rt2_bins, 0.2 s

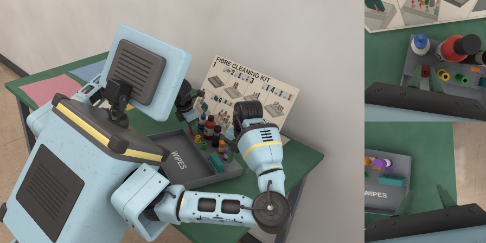R 407 -319 131, 0 0 -100, 0 -100 0, 59. L 516 -20 64, 32 -13 -94, -37 -93 0, 19. Base. Camera -420 -804 920, 61 56 -56, 70 -71 6

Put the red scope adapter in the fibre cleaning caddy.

0 128 128 128 128 128 128 119 128 128 125 128 128 128 255 128 128 128
